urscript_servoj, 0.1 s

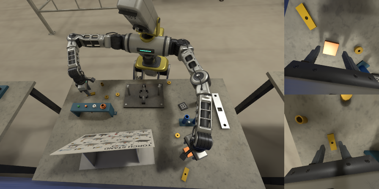R joints 117 80 -121 113 -87 85 -85, 370 -381 38, 0 0 -100, 90 43 0, 44. L joints 98 25 -122 29 -62 83 -55, 612 353 43, 0 0 -100, -82 -58 0, 72. Torso joints 348. Base. Camera 781 183 800, -51 -19 -84, -24 97 -7
servoj([2.0415, 1.4000, -2.1063, 1.9665, -1.5227, 1.4790, -1.4755]) # right
rq_move(153) # right
servoj([1.7058, 0.4434, -2.1302, 0.5086, -1.0738, 1.4460, -0.9546]) # left
rq_move(88) # left
set_torso([0.348])
set_base([0.000, 0.000, 0.0000])

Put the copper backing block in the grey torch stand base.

servoj([1.6952, 0.4375, -2.1283, 0.4929, -1.0728, 1.4437, -0.9643]) # left
set_base([0.000, 0.000, 0.0002])
